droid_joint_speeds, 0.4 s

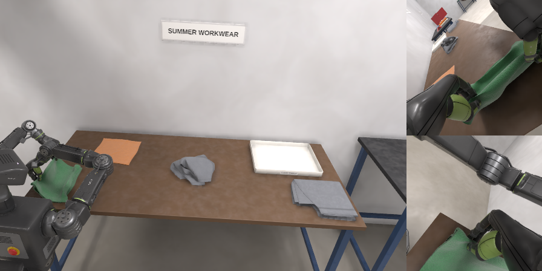R joints 102 11 -85 94 105 -59 -5, 387 133 104, 1 0 -100, 3 100 0, 4, tips 14 32 125, 22 50 126, 4 51 127, -13 47 122, -28 49 109. L joints 87 26 -58 56 103 -94 -58, 577 138 103, 3 -1 -100, 3 100 -1, 0, tips 21 -47 120, 20 -63 126, 4 -55 124, -12 -52 121, -28 -55 109. Torso joints 236. Base. Camera -759 -790 1154, 85 5 -52, 8 -100 5

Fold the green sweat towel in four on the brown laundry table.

[0.14, -0.08, 0.17, -0.18, 0.15, -0.21, -0.03, 1.00, 0.000, 0.000, 0.000, 0.000, 0.000, 0.000, 0.000, 0.000, 0.000, 0.000, 0.000, 0.000, 0.000, 0.000, 0.000, 0.20, -0.04, 0.06, -0.11, -0.01, -0.14, 0.02, 1.00, 0.002, -0.002, 0.000, 0.000, 0.000, 0.000, 0.000, 0.000, 0.000, 0.000, 0.000, 0.000, 0.000, 0.002, 0.000, 0.000, 0.000, 0.000, 0.000]
